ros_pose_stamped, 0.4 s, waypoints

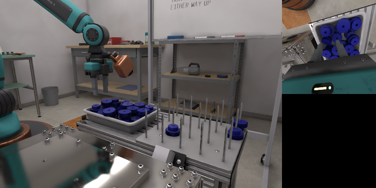R 580 77 116, 1 0 -100, 34 94 0, 44. Camera 960 -615 300, -27 93 -25, 96 28 -1
pose: {position: {x: 0.5805, y: 0.0771, z: 0.1159}, orientation: {x: 0.170, y: 0.985, z: 0.001, w: 0.003}}
gripper: {position: 0.0444}

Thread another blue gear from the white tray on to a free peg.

pose: {position: {x: 0.5524, y: 0.0795, z: 0.1140}, orientation: {x: 0.171, y: 0.985, z: 0.001, w: 0.000}}
